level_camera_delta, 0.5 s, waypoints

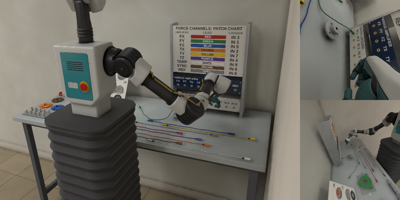R 341 618 1440, 33 90 29, -57 -5 82, 10, tips 18 29 106, 17 65 108, 6 44 74, -10 40 66, -22 39 60. Base. Camera 736, -2 36 93, 100 5 0

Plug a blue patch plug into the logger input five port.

R539524433494566517501t500500500i500500500m500500500r500500500l500500500 B500500500
